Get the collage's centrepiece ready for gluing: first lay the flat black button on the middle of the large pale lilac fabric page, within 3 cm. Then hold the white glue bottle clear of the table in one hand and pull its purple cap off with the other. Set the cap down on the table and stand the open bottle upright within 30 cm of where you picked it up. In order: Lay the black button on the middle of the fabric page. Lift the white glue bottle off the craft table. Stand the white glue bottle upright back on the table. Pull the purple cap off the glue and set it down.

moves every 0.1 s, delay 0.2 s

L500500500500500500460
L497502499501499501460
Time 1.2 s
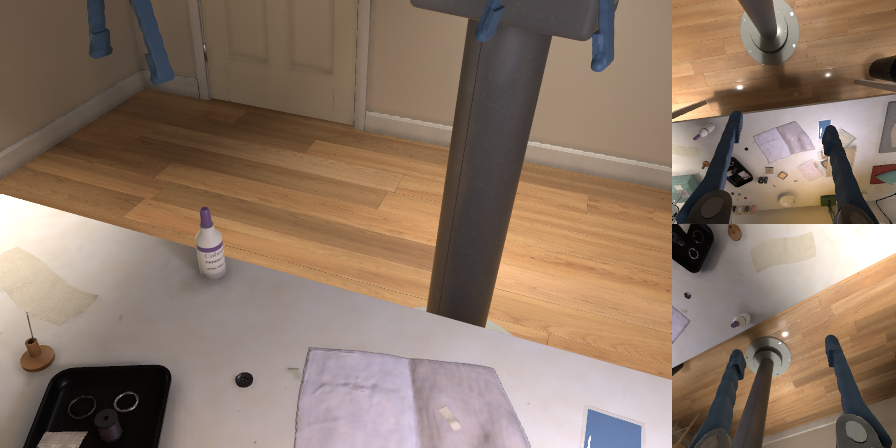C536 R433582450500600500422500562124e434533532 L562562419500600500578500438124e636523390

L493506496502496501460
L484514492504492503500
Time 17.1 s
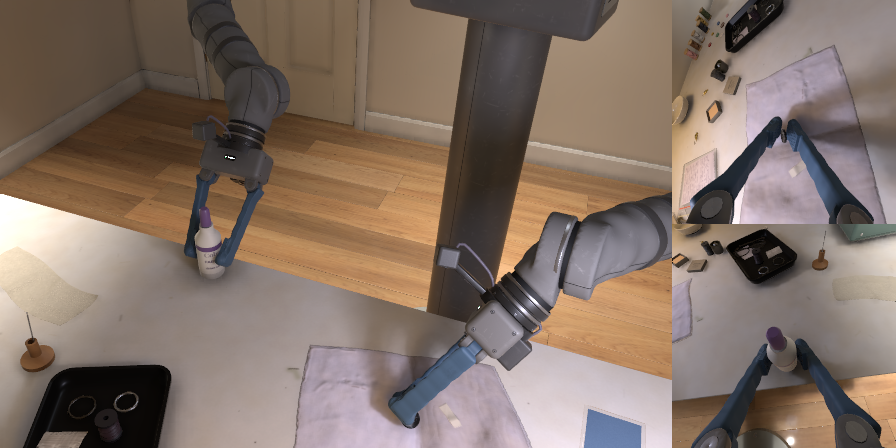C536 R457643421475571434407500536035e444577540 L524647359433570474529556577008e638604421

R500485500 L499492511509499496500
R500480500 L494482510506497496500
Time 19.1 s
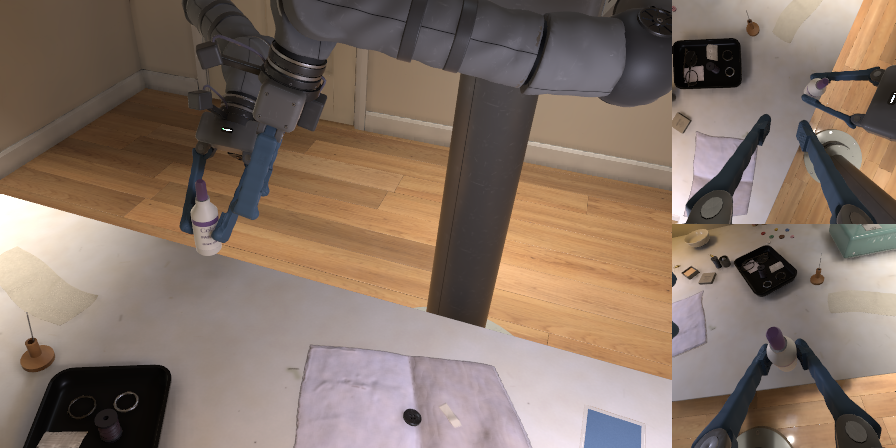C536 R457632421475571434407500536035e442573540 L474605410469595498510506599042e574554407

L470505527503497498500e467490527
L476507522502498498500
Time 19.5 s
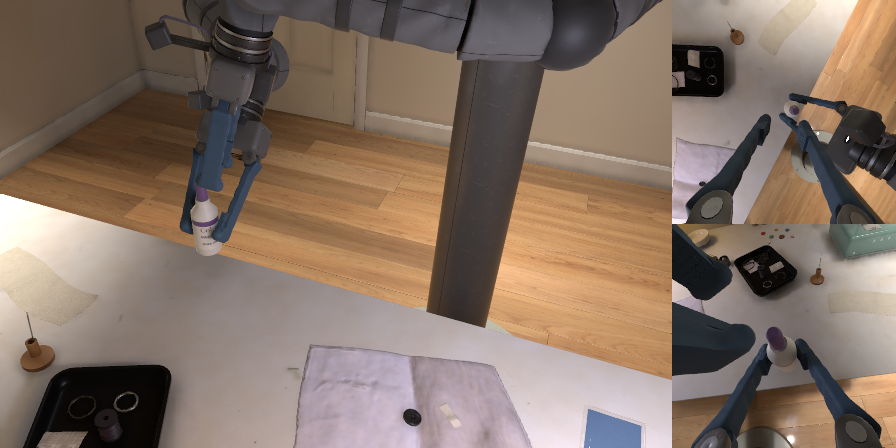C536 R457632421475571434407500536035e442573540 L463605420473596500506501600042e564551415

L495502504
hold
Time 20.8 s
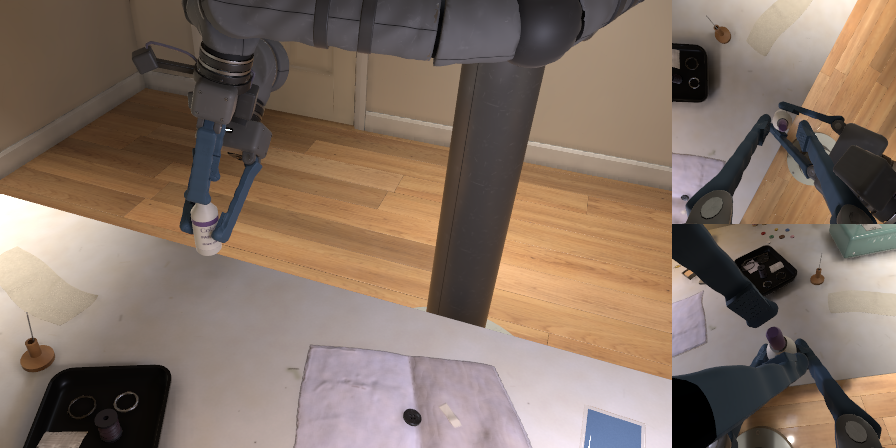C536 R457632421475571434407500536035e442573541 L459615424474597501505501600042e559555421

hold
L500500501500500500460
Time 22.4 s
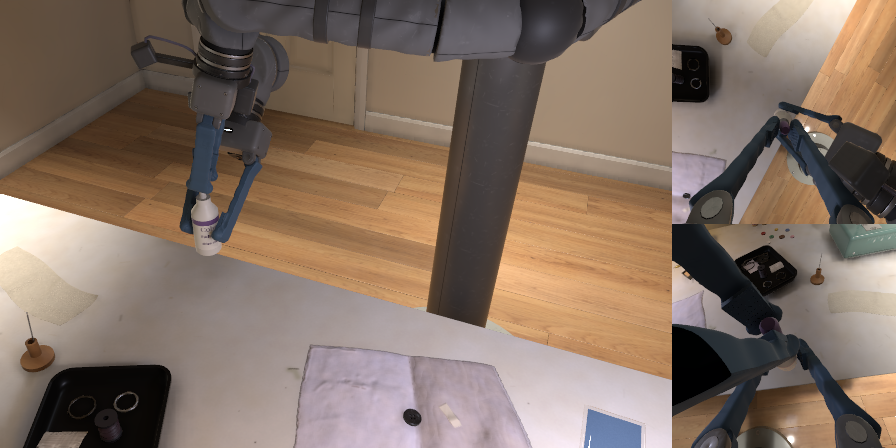C536 R457632421475571434407500536035e442573541 L459610424474597501505500600015e559552420

L500482500
L500485500
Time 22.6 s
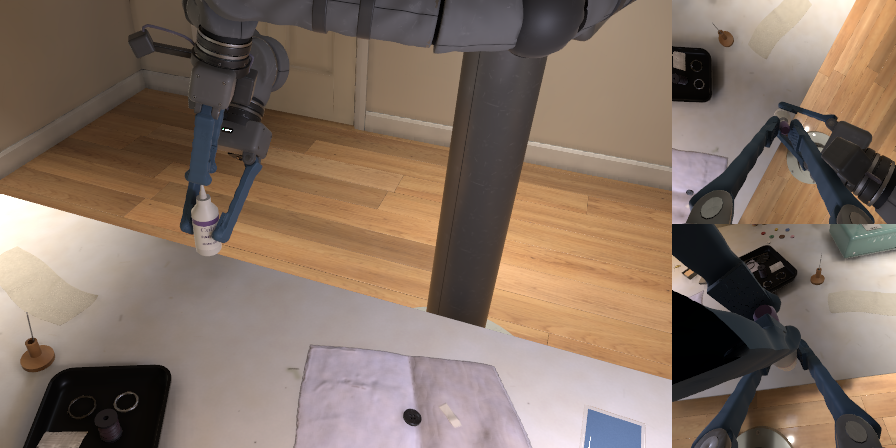C536 R457632421475571434407500536035e442573541 L459607424474597501505500600015e559551420

L501491500
hold
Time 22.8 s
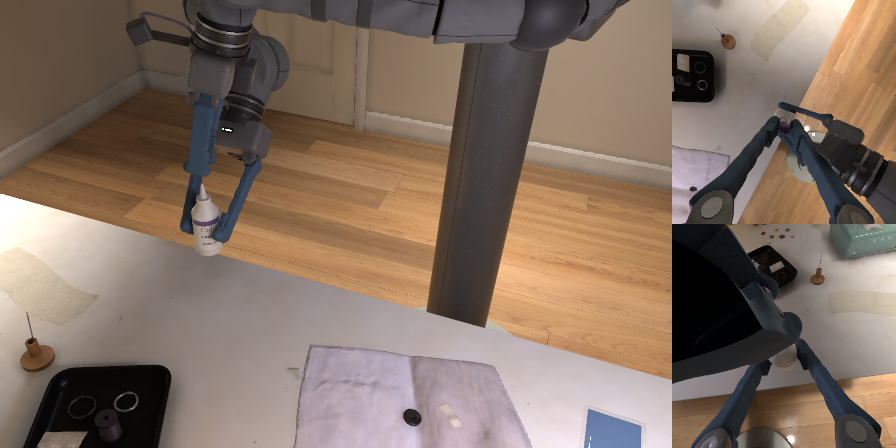C536 R458632421475571434407500536035e442573541 L459604424474597501505500600015e559548420

hold
hold
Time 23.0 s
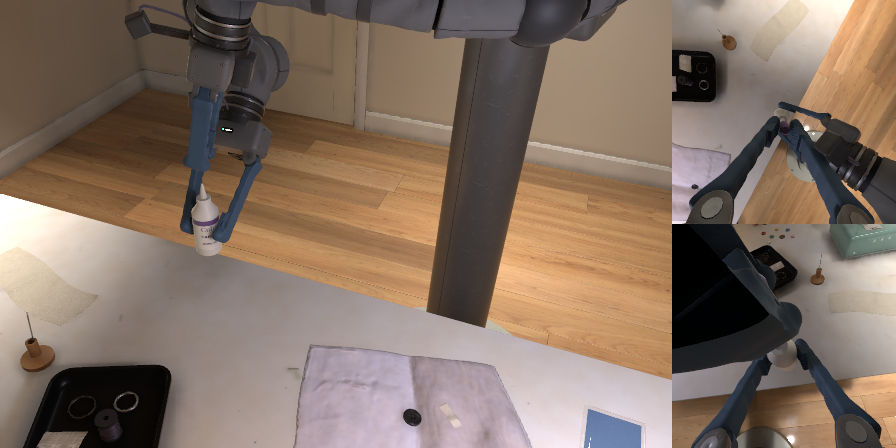C536 R458632421475571434407500536035e442573541 L459603424474597501505500600015e559547420

R500503500500500500504 L506500493
R500507500 L514501486
R501514500 L526505476e526510476
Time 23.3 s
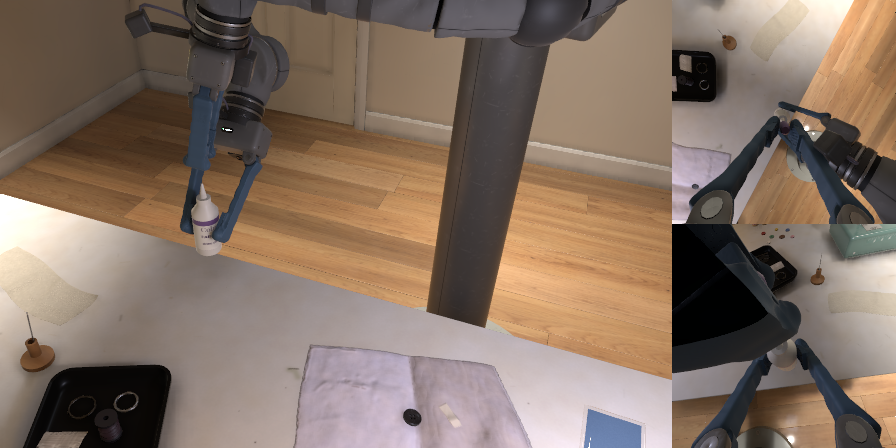C536 R458632421475571434407500536035e442573540 L459603424474597501505500600015e559547419

R500518500 L533512470e533515472
R500520500 L533526470e534522476
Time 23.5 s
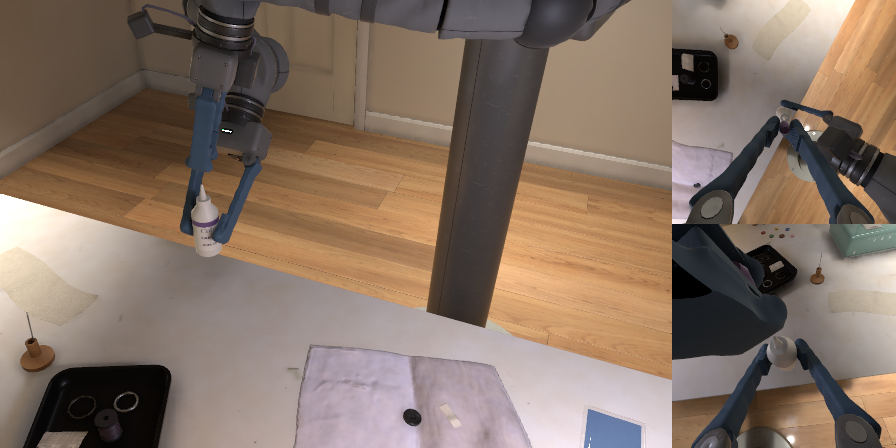C536 R457633421475571434407500536035e442573540 L461603422474597501505501600015e561547417

R500520500 L528541474
R500517500 L523553480
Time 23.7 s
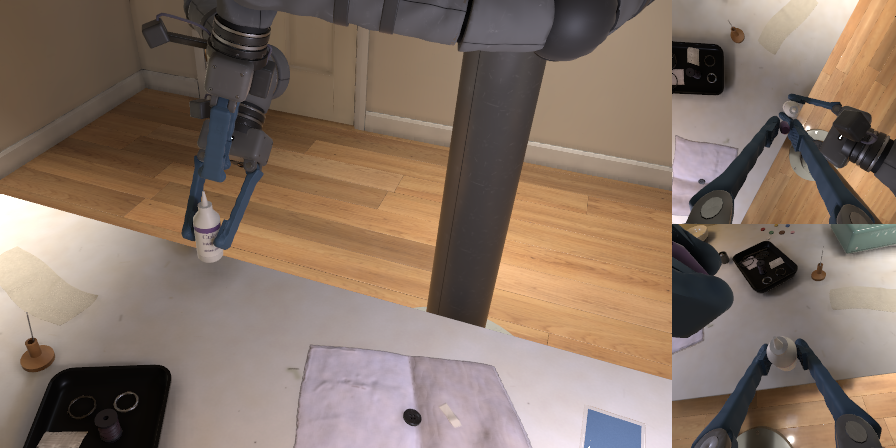C536 R458636421475571434407500536035e442575540 L466604417474596501505501600015e566550412

R500513500 L520558482
R500508500 L519560483
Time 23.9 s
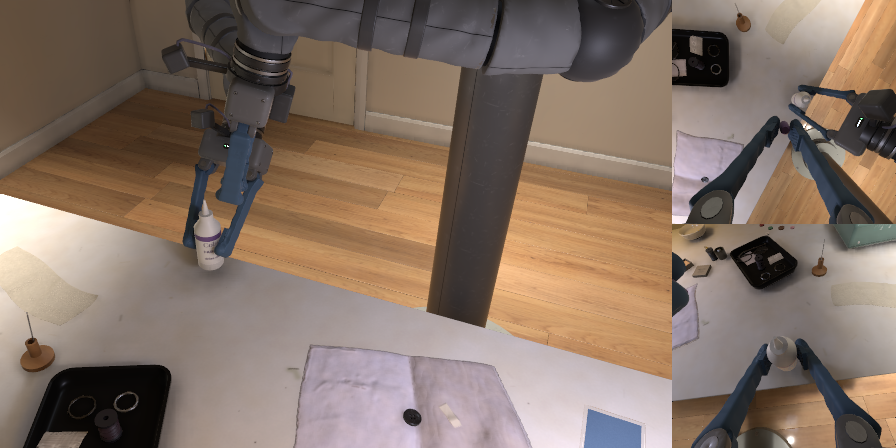C536 R458641421475571434407500536036e444577540 L473613411474597501505500600015e574557408

R500505501 L517560485
L513557489
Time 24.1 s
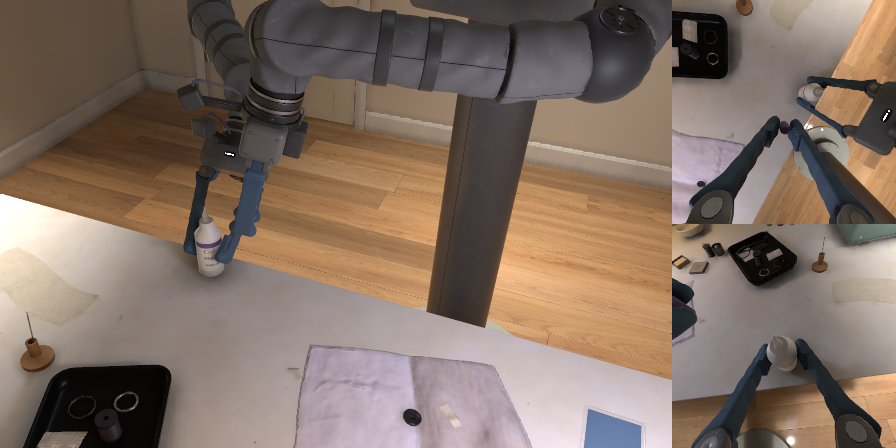C536 R458642421475571434407500536036e444578540 L475621409474597501505500600015e576560408

R500502500 L508552493e507530510
L504541496
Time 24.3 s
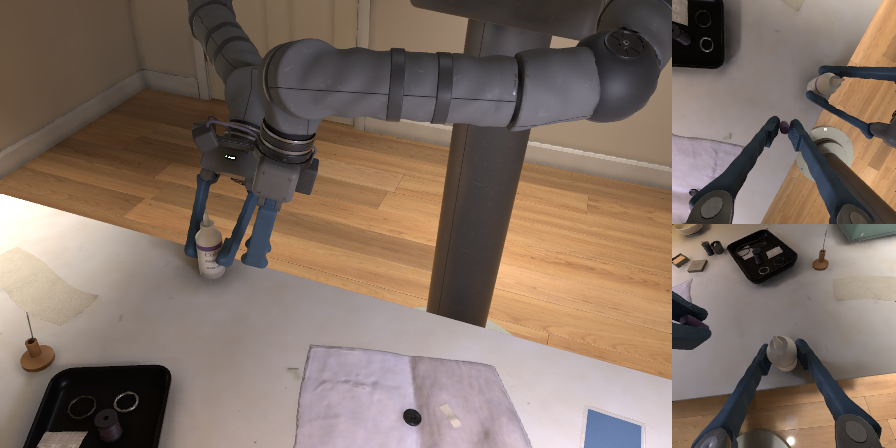C536 R458643421475571434407500536036e444578540 L479634405474597502505500600015e580568409

L501529499
L500517500
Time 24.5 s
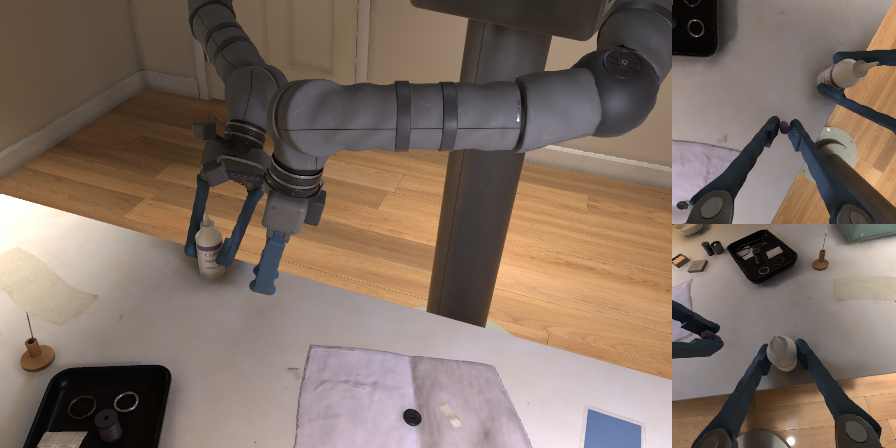C536 R458643421475571434407500536036e444578540 L480641404474597502505500600015e580571410

L500510500
L500505500
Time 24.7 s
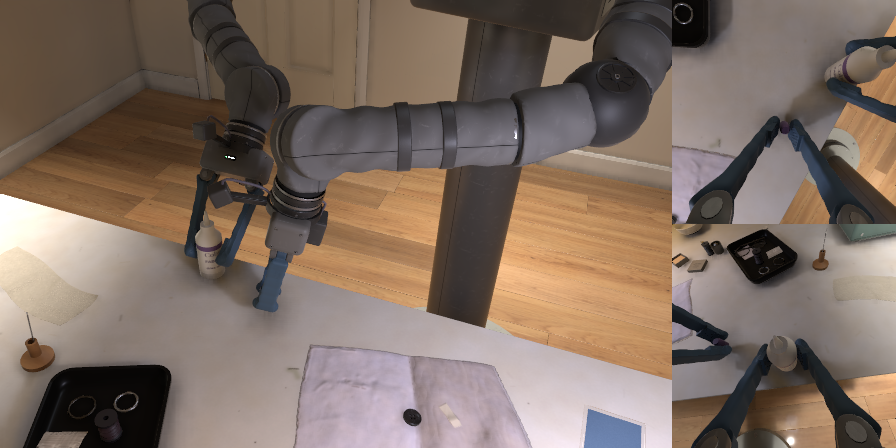C536 R458643421475571434407500536036e444578540 L481647404474597501505500600015e580574412

hold
hold
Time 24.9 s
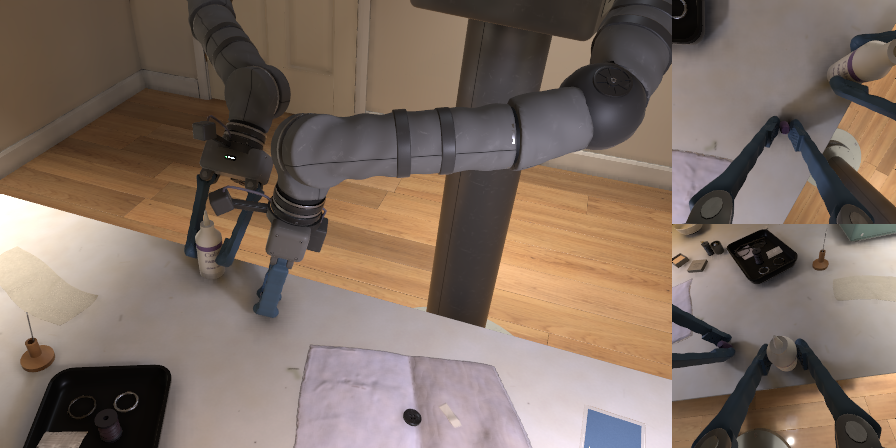C536 R458643421475571434407500536036e444578540 L481650404474597501505500600015e580575412

R500500500
hold
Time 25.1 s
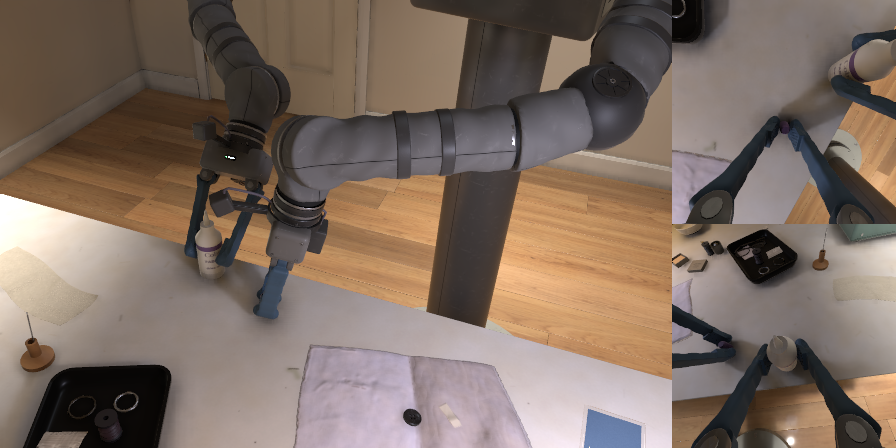C536 R458643421475571434407500536036e444578540 L481650404474597501505500600015e580576412

hold
hold
R500500500500500500522 L500501500500500500527
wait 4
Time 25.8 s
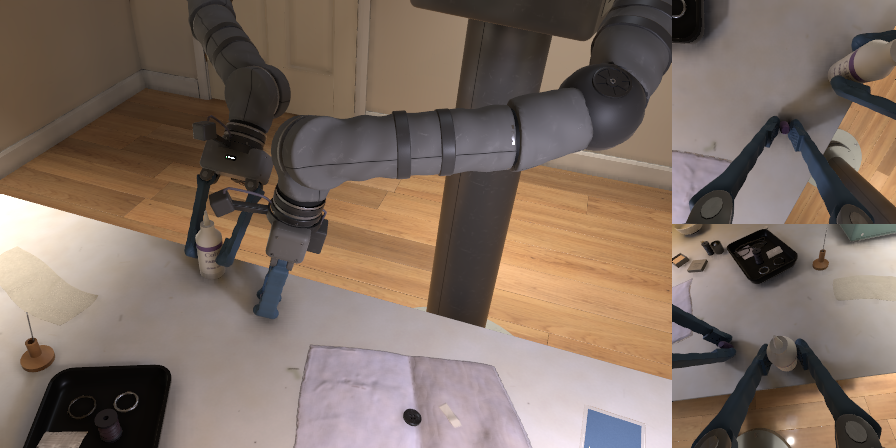C536 R458643421475571434407500536042e444578540 L481650404474597501505501600024e580575412

hold
R500500502 L499501503
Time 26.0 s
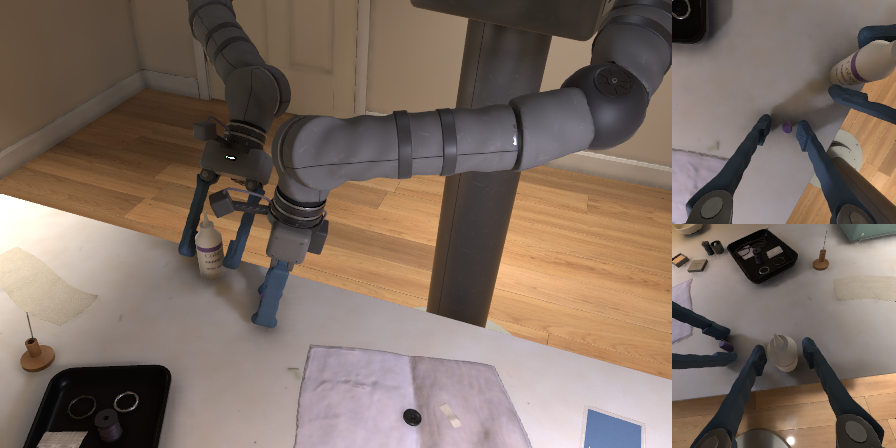C536 R458643421475571434407500536058e444578540 L481649403474597501505501600041e580575412

R502499506 L499497503
R504497513 L499490503
R508493522 L500480500
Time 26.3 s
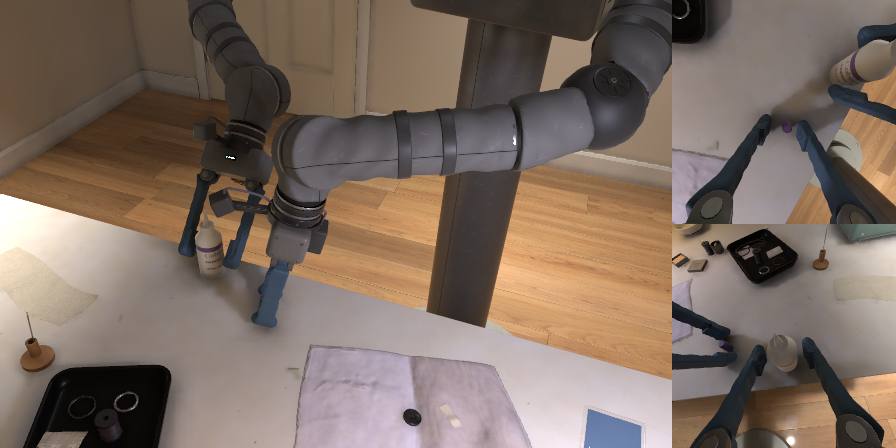C536 R458643422475571434407500536058e444578541 L481649404474597501505500600042e580575412

R512487530 L502470498
R515479537 L504461497
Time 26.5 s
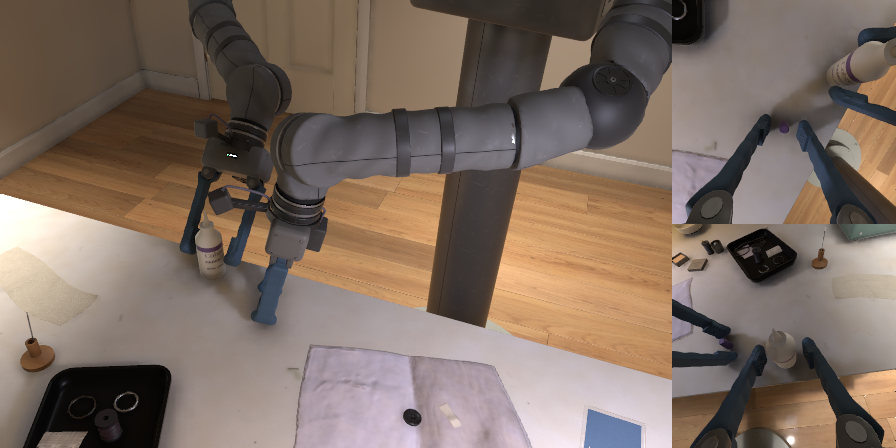C536 R458643423475571434407500536058e444578542 L481648404474597501505500600042e580575412

R516471540 L506455494
R516465540 L508454493
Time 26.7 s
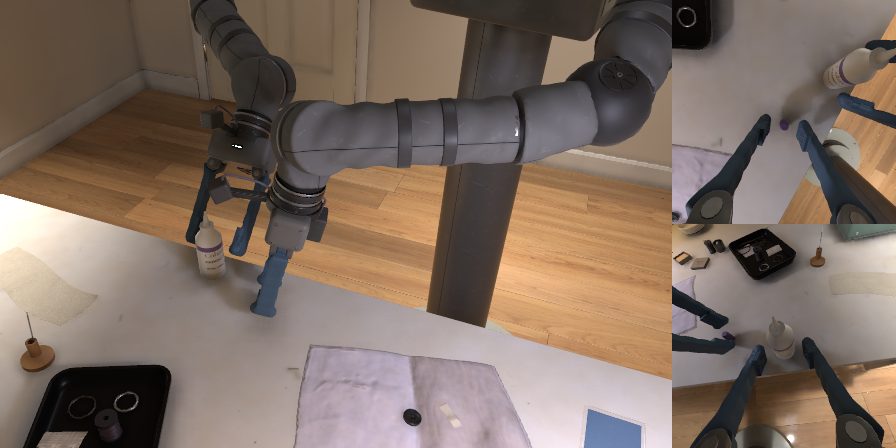C536 R460641428475571434407500536058e443577546 L481644404474597501505500600042e581572410

R514466537e493477527 L508458493
R511473528 L506468494
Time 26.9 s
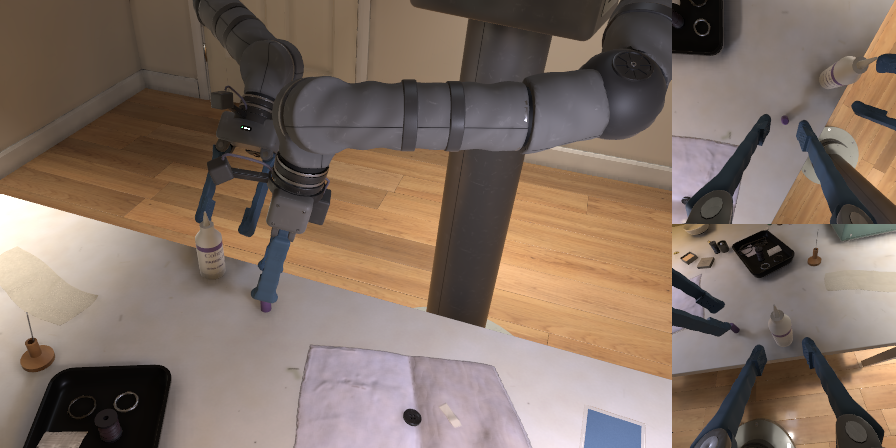C536 R463636435475571434407500536058e442574552 L482636403474596501505501600042e582568407

R507482518 L504479496
R503491509
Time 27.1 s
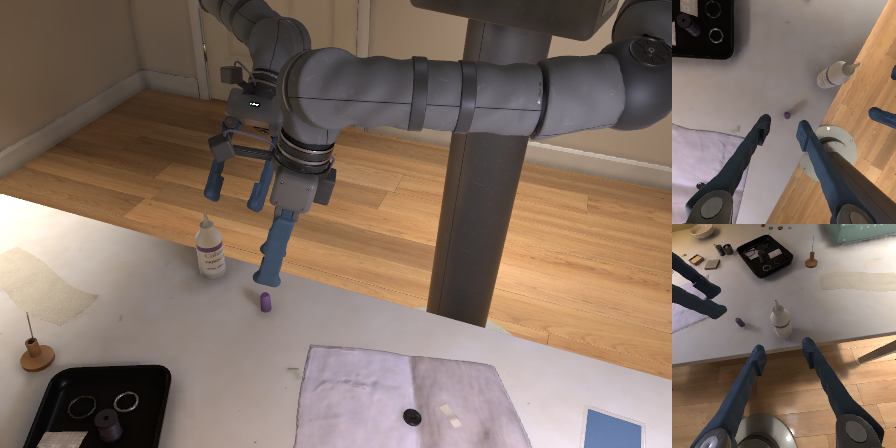C536 R466628444475571434407500536058e440568559 L484626402474596501505501600042e584563404

L501496499
hold
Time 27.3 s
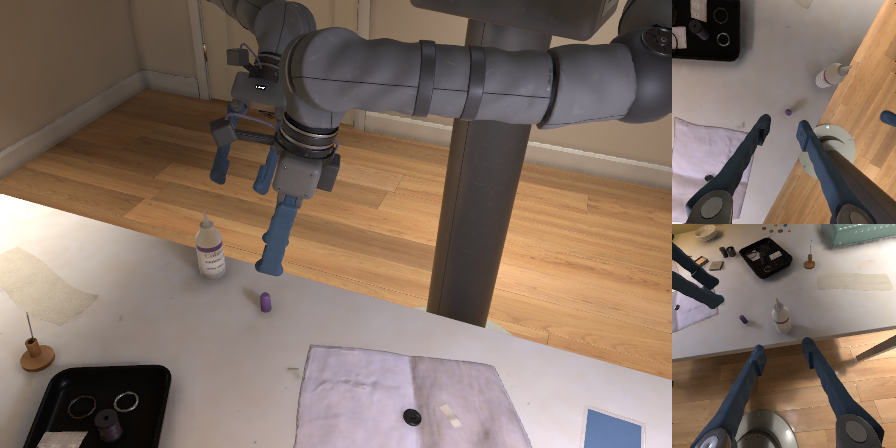C536 R467626446475571434407500536058e440568560 L484623401474597501505500600042e585562403

hold
hold
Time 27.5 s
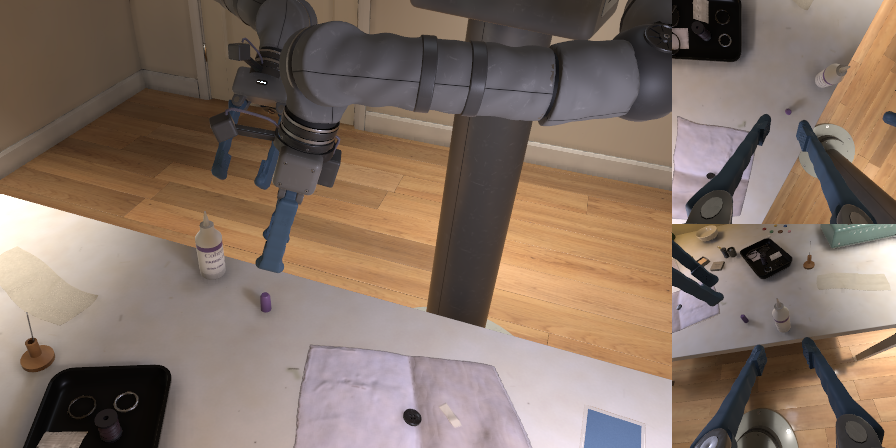C536 R467625447475571434407500536058e440567561 L484622401474597501505500600042e585561403

hold
hold
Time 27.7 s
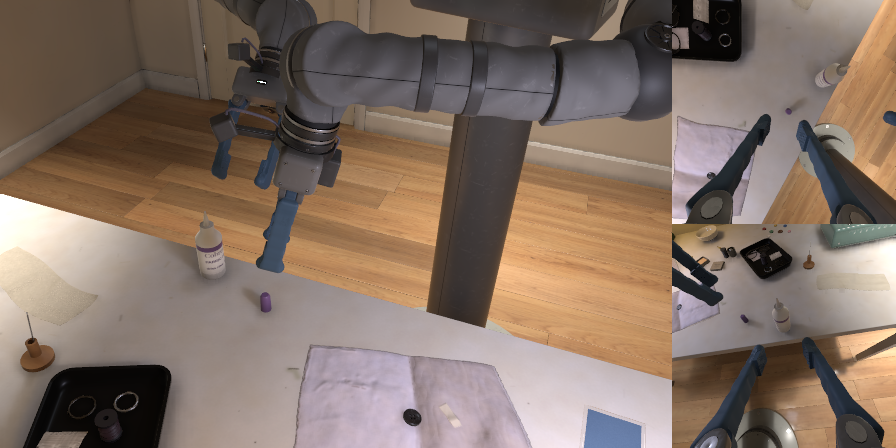C536 R467625447475571434407500536058e440567561 L484622401474597501505500600042e585561403

hold
hold
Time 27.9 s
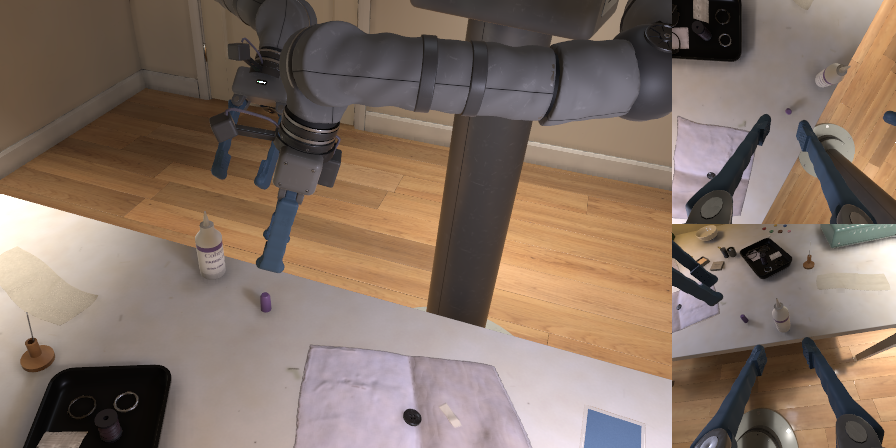C536 R467625447475571434407500536058e440567561 L484622401474597501505500600042e585561403

hold
hold
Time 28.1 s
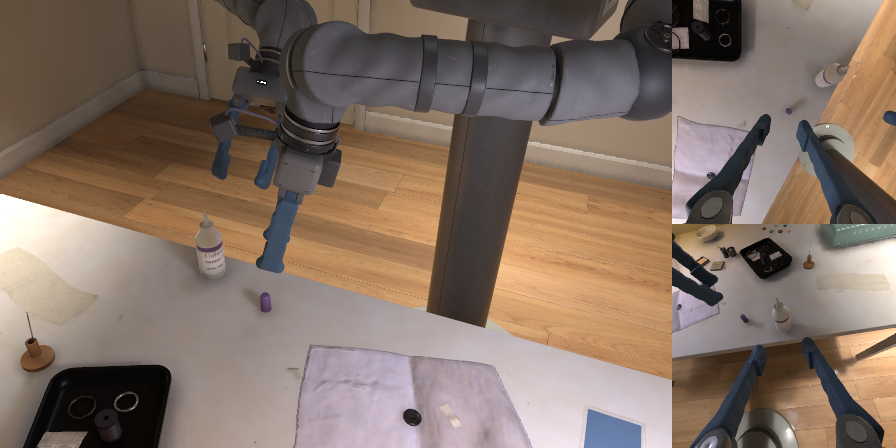C536 R467625447475571434407500536058e440567561 L484622401474597501505500600042e585561403

hold
hold
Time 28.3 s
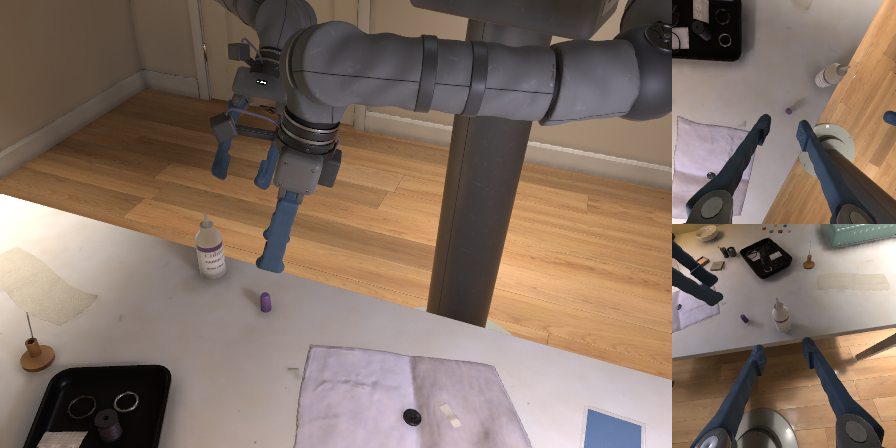C536 R467625447475571434407500536058e440567561 L484622401474597501505500600042e585561403

done
